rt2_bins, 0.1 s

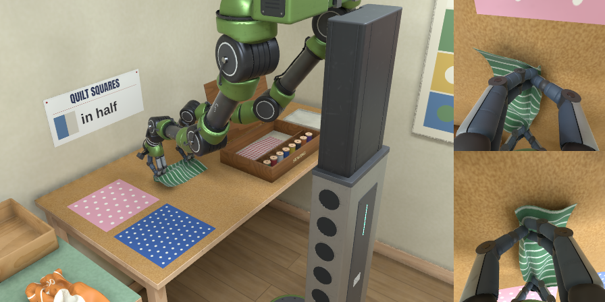R 659 -88 40, -11 0 -99, -99 0 11, 0, tips 0 -10 142, 12 1 144, -12 1 144. L 662 77 40, -10 1 -99, 99 -1 -10, 0, tips 0 10 143, 12 4 142, -12 0 145. Base. Camera -564 1049 965, 58 -66 -48, -76 -64 -4

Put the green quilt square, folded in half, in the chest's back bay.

0 131 129 126 128 128 128 255 128 128 128 128 128 128 128 128 128 131 128 126 128 128 128 255 128 128 128 128 128 128 128 128 128 128 128 128
